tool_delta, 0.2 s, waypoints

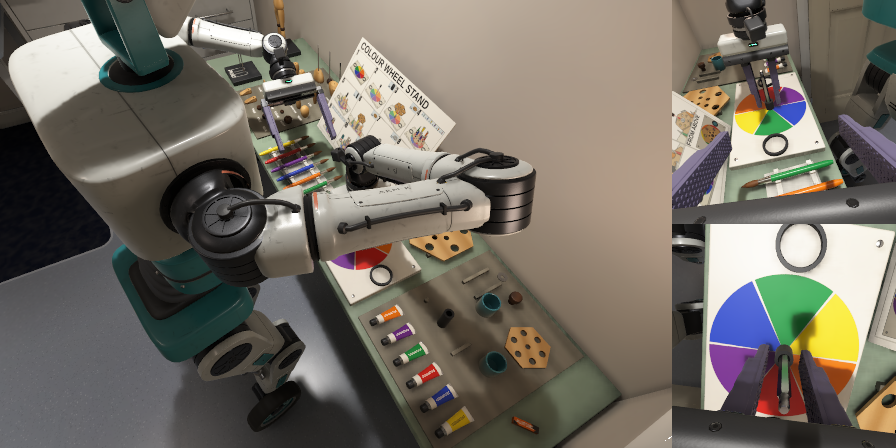R 65 742 507, 0 100 0, 89 0 46, 37. L -60 622 699, 34 47 -81, -92 0 -39, 128. Base. Camera 787, 2 82 58, 100 -2 0

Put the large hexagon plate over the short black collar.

R495501484500501501500 L500500500 B500500500
